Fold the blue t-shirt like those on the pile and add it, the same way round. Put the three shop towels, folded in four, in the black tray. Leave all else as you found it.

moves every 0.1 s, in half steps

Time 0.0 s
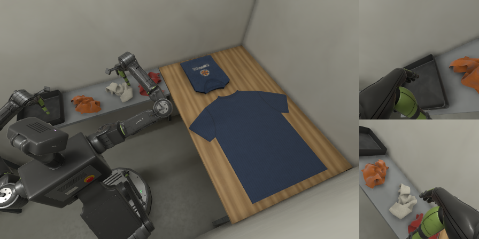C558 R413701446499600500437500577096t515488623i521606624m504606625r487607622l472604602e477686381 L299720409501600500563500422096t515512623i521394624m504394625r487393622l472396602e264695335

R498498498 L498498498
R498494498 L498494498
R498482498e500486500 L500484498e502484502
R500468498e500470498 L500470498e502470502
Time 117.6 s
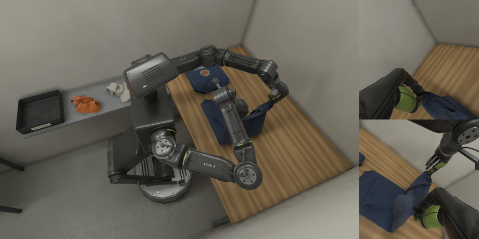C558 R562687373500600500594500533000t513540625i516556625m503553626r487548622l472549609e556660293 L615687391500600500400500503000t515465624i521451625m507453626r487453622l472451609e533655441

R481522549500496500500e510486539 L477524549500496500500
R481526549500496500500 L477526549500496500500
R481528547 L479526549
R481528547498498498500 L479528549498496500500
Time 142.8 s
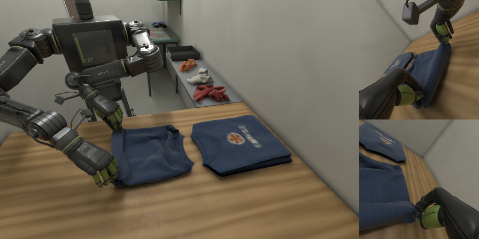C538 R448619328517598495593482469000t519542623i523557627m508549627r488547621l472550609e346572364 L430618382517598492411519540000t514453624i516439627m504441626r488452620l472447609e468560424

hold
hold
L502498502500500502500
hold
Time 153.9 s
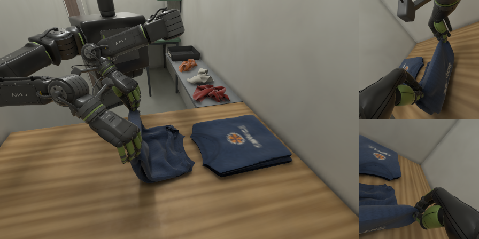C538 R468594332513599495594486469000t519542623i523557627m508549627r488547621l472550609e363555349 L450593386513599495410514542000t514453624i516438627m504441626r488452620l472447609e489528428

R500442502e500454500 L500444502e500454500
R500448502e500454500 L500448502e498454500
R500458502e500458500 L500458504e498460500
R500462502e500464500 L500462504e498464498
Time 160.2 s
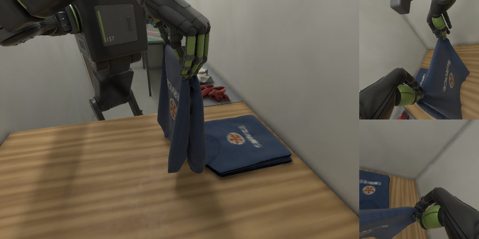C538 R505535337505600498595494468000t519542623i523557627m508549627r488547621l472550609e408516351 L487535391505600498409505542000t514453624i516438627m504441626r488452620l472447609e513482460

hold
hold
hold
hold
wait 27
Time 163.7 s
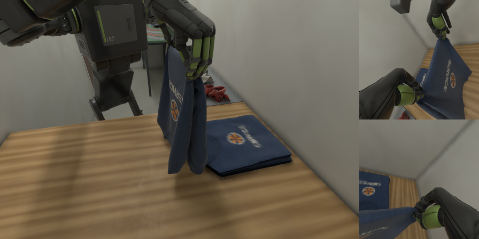C538 R508537338505600498595494468000t519542623i523556627m508549627r488547621l472550609e410516352 L491537392505600498409505542000t514453624i516438627m504441626r488452620l472447609e515483461

R528512511 L531512513
R530514511 L531514513
R531516513 L531514513
R530514511 L531514513
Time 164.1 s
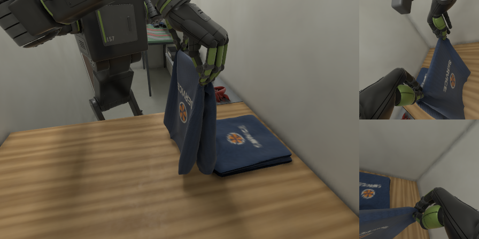C538 R515541340505600498595494468000t519542623i523556627m508549627r488547621l472550609e416517354 L497540394505600498409505542000t514453624i516438627m504441626r488452620l472447609e520486465

R530514511 L529516513
R528516511500498500500 L529516513498498500500
R528516511 L531518513
R528516511e529500517 L528518511500500500500
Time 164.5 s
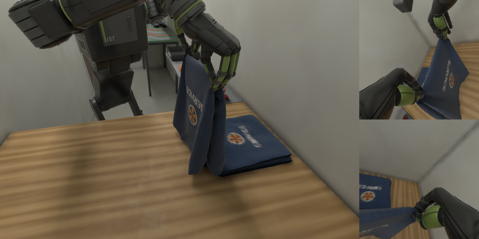C538 R522545342505600499595495469000t519542623i523556627m508549627r488547621l472550609e422518357 L504544396505600497409505541000t514453624i516438627m504441626r488452620l472447609e524489469

R528518511 L528518511
R526518509 L528518511
R526520511 L528520511e511512518
R526518511 L526518511
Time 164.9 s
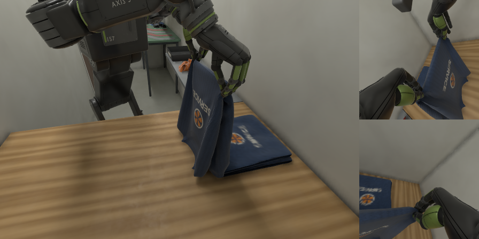C538 R528549343505600499595495469000t519542623i523557627m508549627r488547621l472550609e428519361 L511549398505600497409505541000t514453624i516438627m504441626r488452620l472447609e527492473

R526518509 L526518511
R526518509 L526520511
R526520509 L526520511
R526522509 L526520511
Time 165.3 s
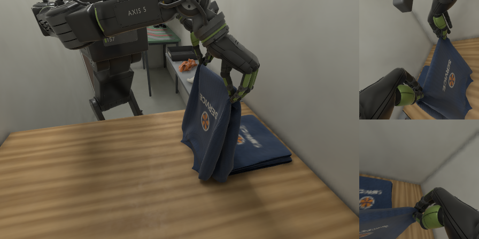C538 R534554345505600499595495469000t519542623i523557627m508549627r488547621l472550609e434521366 L517554400505600497409505541000t514453624i516438627m504441626r488452620l472447609e530495477

R524522509 L526522509
R522522509 L524522509
R520520509e535498533 L522520509
R518516509e532492537 L518518507e510514510
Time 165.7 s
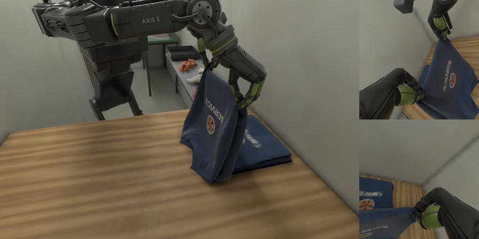C538 R540560347505600499595495469000t519542623i523557627m508549627r488547621l472550609e440522372 L523559401504600497409505541000t514453624i516438627m504441626r488452620l472447609e533499481

R514510505 L514514507e506506506
R508508506 L510508506
R500508502
L498500500
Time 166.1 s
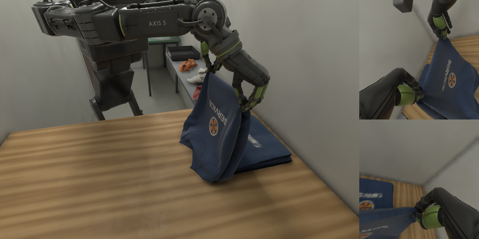C538 R543561348505600498595495469000t519542623i523557627m508549627r488547621l472550609e444522376 L525561402504600497409505541000t514453624i516438627m504441626r488452620l472447609e534500482

hold
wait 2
R494498502
hold
hold
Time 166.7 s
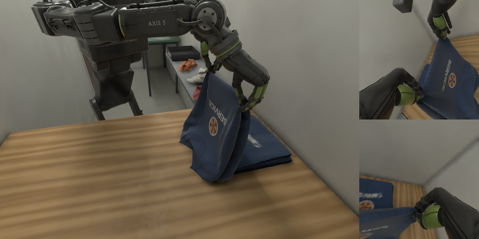C538 R543561347505600498595495469000t519542623i523557627m508549627r488547621l472550609e443522375 L525561402505600497409505541000t514453624i516438627m504441626r488452620l472447609e534500482

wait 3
R492490500 L494490500
R490482496 L492482496
R486474495 L488476495
R482470495500502500500 L486472493
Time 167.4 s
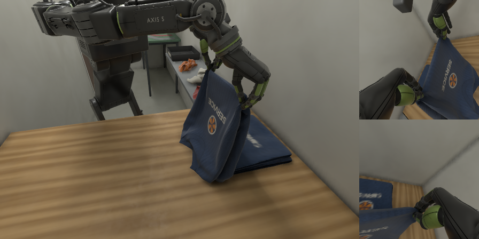C538 R542559347505600498595495469000t519542623i523557627m508549627r488547621l472550609e443521375 L525559402505600497409505541000t514453624i516438627m504441626r488452620l472447609e533499481

R480466493 L484466491
R478464491 L482464491
R478462491 L480464489
R478464491 L480462489
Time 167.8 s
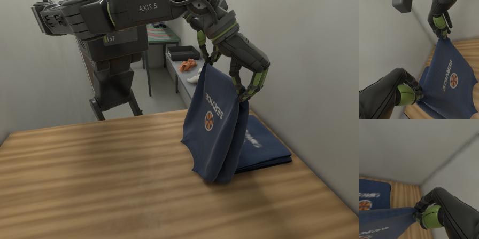C538 R538552345505600498595495468000t519542623i523557627m508549627r488547621l472550609e440517372 L521551399505600497409505541000t514453624i516438627m504441626r488452620l472447609e531495479

R480464491 L482464489502500500500
R480464489 L482464489
R478464489 L480464489e483478485
R476464489 L480464489
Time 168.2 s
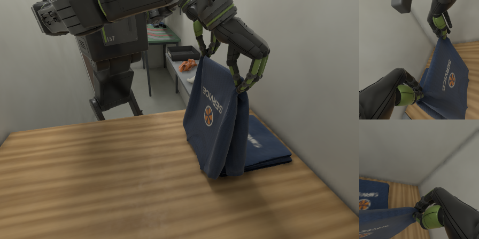C538 R535544342505600498595495468000t519542623i523557627m508549627r488547621l472550609e437514370 L517544396505600498409505541000t514453624i516438627m504441626r488452620l472447609e528491476

R478464489 L479464487
R478466489 L479466487
R480468489 L481468487
R482470491 L484472489
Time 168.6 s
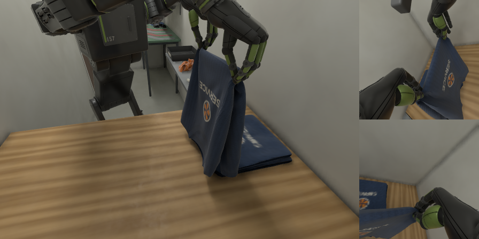C538 R531537339505600498595495468000t519542623i523557627m508549627r488547621l472550609e435511368 L514537393505600498409505541000t514453624i516438627m504441626r488452620l472447609e525488473

R484478493 L486478493
R486484495 L488482495
R492490498
hold
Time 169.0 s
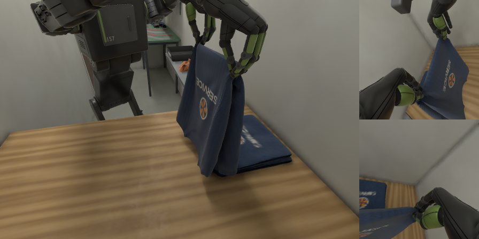C538 R529534337505600498595495468000t519542623i523557627m508549627r488547621l472550609e434509368 L512534391505600498409505541000t514453624i516438627m504441626r488452620l472447609e523486471

hold
hold
R496496502
hold
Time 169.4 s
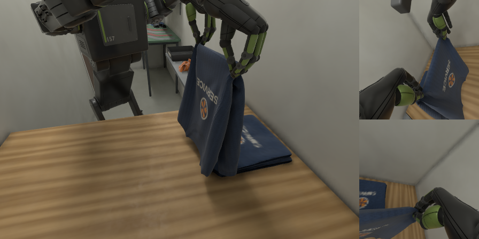C538 R529534337505600498595495468000t519542623i523557627m508549627r488547621l472550609e434509368 L512534391505600498409505541000t514453624i516438627m504441626r488452620l472447609e523486471

hold
hold
hold
hold
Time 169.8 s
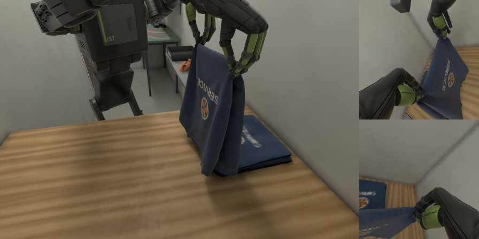C538 R529534337505600498595495468000t519542623i523557627m508549627r488547621l472550609e434509368 L512534391505600498409505541000t514453624i516438627m504441626r488452620l472447609e523486471

hold
hold
hold
hold
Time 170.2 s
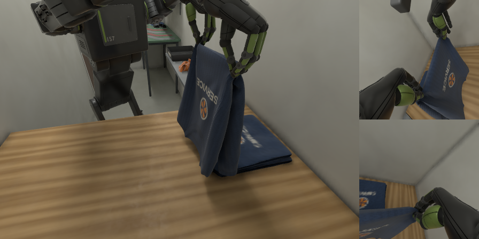C538 R529534337505600498595495468000t519542623i523557627m508549627r488547621l472550609e434509368 L512534391505600498409505541000t514453624i516438627m504441626r488452620l472447609e523486471

hold
hold
hold
hold
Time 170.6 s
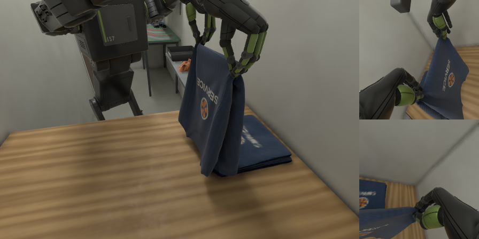C538 R529534337505600498595495468000t519542623i523557627m508549627r488547621l472550609e434509368 L512534391505600498409505541000t514453624i516438627m504441626r488452620l472447609e523486471

hold
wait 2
R494498502 L496496502
R490498500 L492496500 B501500502
R484498499500502500500 L488498499500502500500 B502500504
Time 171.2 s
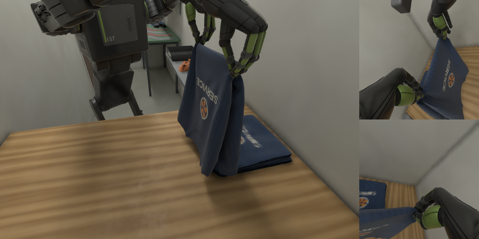C538 R529534337505600498595495468000t519542623i523557627m508549627r488547621l472550609e434509367 L511534392505600498409505541000t514453624i516438627m504441626r488452620l472447609e523486471

R478498497500504500500 L484498497 B504501506
R472498495 L480498497500504500500 B505501508
R468498491500504502500 L478498495500504500500 B507501511
R462498492500506502500e465498475 L474498495500506500500 B508501513
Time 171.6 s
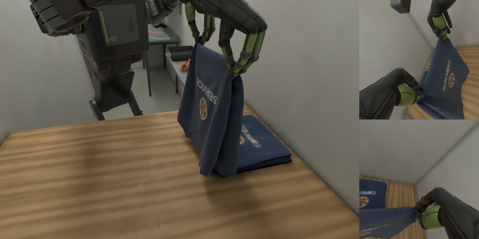C538 R528534337504600498595495468000t519542623i523557627m508549627r488547621l472550609e432510362 L511534391505600498409505541000t514453624i516438627m504441626r488452620l472447609e524486470

R456498490500506500500e455498470 L468498493500506500500 B508501515
R449496488500508500500 L464498494500506500500 B509501516
R443494488500508500500 L460496492500508498500e485492483 B511501518
R441496486502508500500 L458496490500508500500e483490483 B512502519
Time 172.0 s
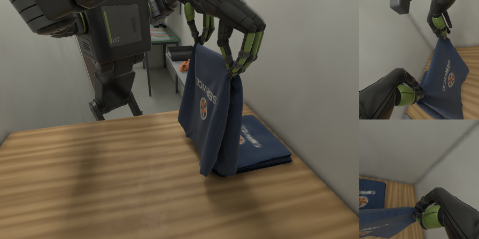C538 R527534337505600498594495467000t519542623i523557627m508549627r488547621l472550609e430510352 L511534391505600498409506542000t514453624i516438627m504441626r488452620l472447609e524485470

R441498484502508500500 L458498490500508500500 B512502521
R439498485500508500500 L456498490500510500500 B512502522
R435496487500510500500 L454498492500510500500 B513502523
R431496485500510500500 L450498492500510500500 B514502523
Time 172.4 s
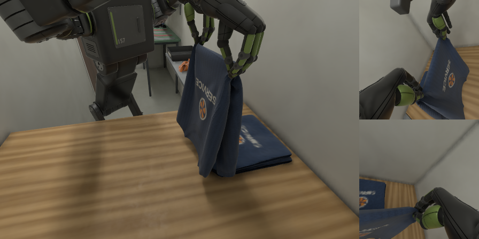C538 R527534337505600498594495467000t519542623i523557627m508549627r488547621l472550609e429512343 L511534391505600498409505542000t514453624i516438627m504441626r488452620l472447609e525483469

R429496485500510502500 L452498490500510500500 B514502523
R429496483500510502500 L451498488500510500500 B514502524
R431496483500510500500e439500481 L450498490500510500500 B514502524
R433496485500510500500e439502483 L452498492500510500500 B514502524
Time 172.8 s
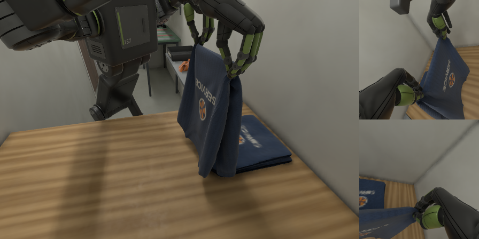C538 R527534336505600498594494467000t519542623i523557627m508549627r488547621l472550609e430513335 L510534391506600498410506543000t514453624i516438627m504441626r488452620l472447609e526482468

R433496487500510502500e443500486 L452496492498508502500 B513502523
R435496487500510502500 L454498492498508502500 B513502522
R437496487500508500500 L456498494500510500500 B513501521
R441496486500508500500 L456496492500510500500 B512501521
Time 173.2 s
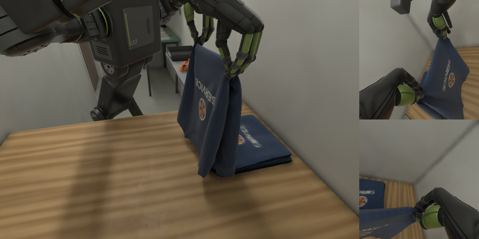C538 R527534336505600498594494467000t519542623i523557627m508549627r488547621l472550609e431513329 L510534391505600498410505543000t514453624i516438627m504441626r488452620l472447609e528482467

R443498486502508502500 L460498492500508500500e483490481 B511502520
R448496490500508500500 L464498494500506500500 B510502518
R454494494500506500500 L468496497500506500500 B510501516
R460496494500506502500 L470498497500506500500 B509501514
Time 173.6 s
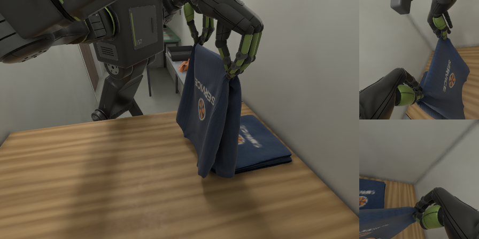C538 R526534336505600498594495467000t519542623i523557627m508549627r488547621l472550609e432515325 L510534391505600498410506543000t514453624i516438627m504441626r488452620l472447609e528480467

R466496491 L474498495500506500500 B507501512
R470498493500504500500 L478498497 B506501510
R474496497 L482496501500502500500 B505501508
R482496501500502500500 L486498501500502500500 B503500506
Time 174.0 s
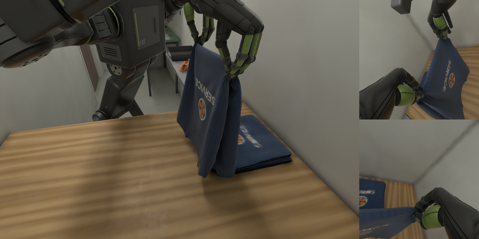C538 R526534336505600498594495467000t519542623i523556627m508549627r488547621l472550609e433516323 L510534390505600498410506542000t514453624i516438627m504441626r488452620l472447609e529479466

R490496502 L492498502 B502500504
R494496502 L494498502
hold
hold
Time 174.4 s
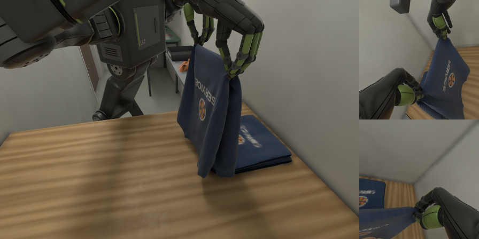C538 R526534336505600498594495467000t519542623i523557627m508549627r488547621l472550609e434516322 L510534390505600498410505542000t514453624i516438627m504441626r488452620l472447609e529479466

hold
hold
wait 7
R504498500 L504498500
R510498498 L510500498
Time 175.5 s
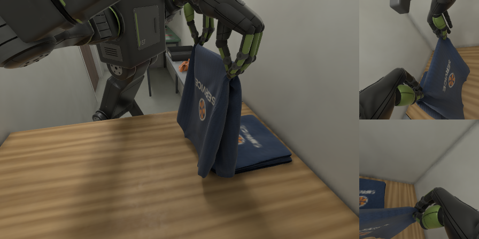C538 R527534336505600498594495467000t519542623i523556627m508549627r488547621l472550609e434516323 L511534390505600498410506542000t514453624i516438627m504441626r488452620l472447609e529480466

R518502495 L516504495
R522504493 L520504495
R524504491 L522506493
R526506491500498498500 L520508493
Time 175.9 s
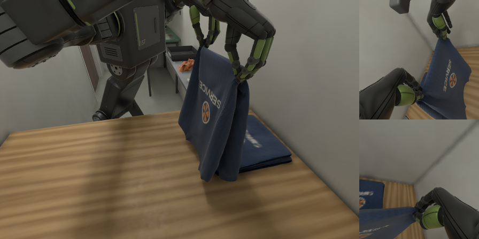C538 R531535334504600498594495467000t519542623i523557627m508549627r488547621l472550609e437516323 L514535388505600498410505542000t514453624i516438627m504441626r488452620l472447609e530481466

R524510493 L518510493
R520510495 L518512495498498500500
R516510497 L516512497
R514512497 L512512499
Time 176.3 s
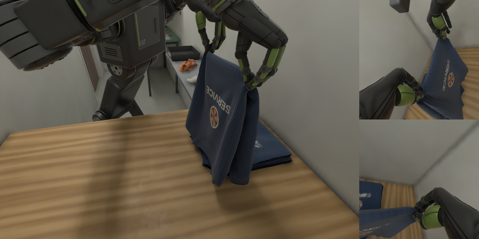C538 R536538332505600499595495468000t519542623i523557627m508549627r488547621l472550609e440517323 L519538386505600498409505542000t514453624i516438627m504441626r488452620l472447609e532484465

R510516500 L510514502
R508518502498498500500 L508518502
R506520502 L504522502
R504524504 L502526504
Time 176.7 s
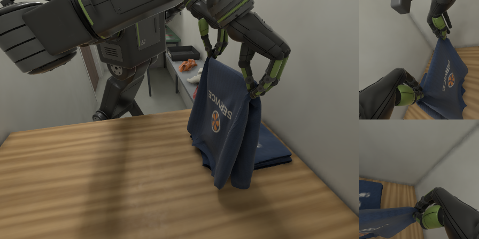C538 R539543331505600498595495469000t519542623i523557627m508549627r488547621l472550609e442519323 L521543386505600497409505542000t514453624i516438627m504441626r488452620l472447609e533486465

R502528504 L504528504
R502526502 L504528504
R504522502 L502524504e502508496
R504520504 L502520506
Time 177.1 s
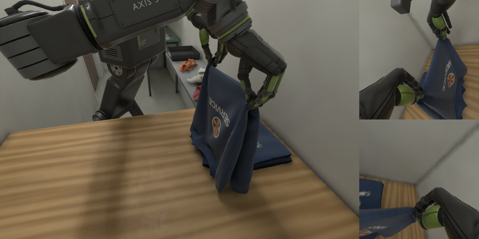C538 R539549331505600498595495469000t519542623i523557627m508549627r488547621l472550609e441521323 L522549385505600497409506542000t514453624i516438627m504441626r488452620l472447609e534489464

R504516508 L504516510
R504512512 L504514512
R505512516e502500500 L505514516
R503512520e502500500 L503512522
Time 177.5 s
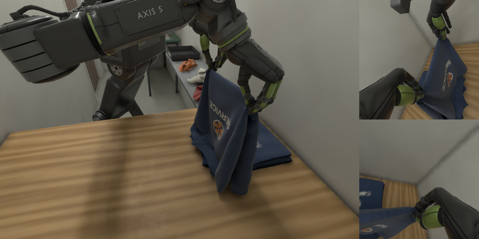C538 R541553333505600498595495469000t519542623i523557627m508549627r488547621l472550609e442522323 L523553387505600497409506542000t514453624i516438627m504441626r488452620l472447609e536490465

R503510524e508500502 L501510526
R501510528 L501512528
R501506532 L501508532
R499506534 L500506536
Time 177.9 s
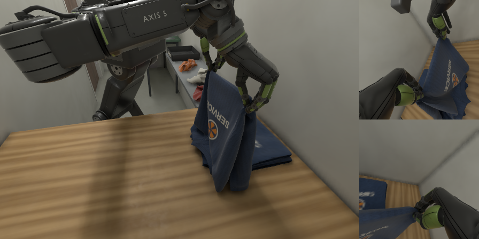C538 R541555338505600498595495469000t519542623i523557627m508549627r488547621l472550609e443522323 L524556393505600497409506542000t514453624i516438627m504441626r488452620l472447609e538491469

R499504534 L500506536
R501502532 L501504532
R501500528 L501500528
R499500522 L499500522
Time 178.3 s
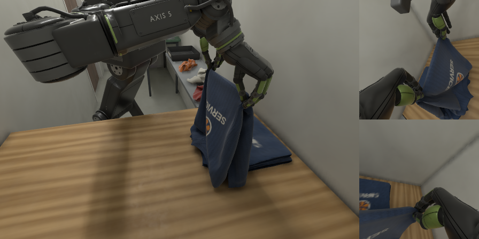C538 R542557345505600498595495469000t519542623i523557627m508549627r488547621l472550609e446523324 L524557399505600497409506542000t514453624i516438627m504441626r488452620l472447609e540491473

R499498512 L499498514
hold
hold
hold
hold
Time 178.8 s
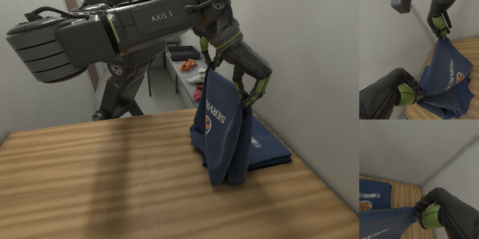C538 R541557346505600498595495469000t519542623i523557627m508549627r488547621l472550609e446523324 L524557400505600497409506542000t514453624i516438627m504441626r488452620l472447609e541491474

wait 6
R496492500 L496492500
R494486496 L494488496
R492480490 L492482492
R490478488 L490476488
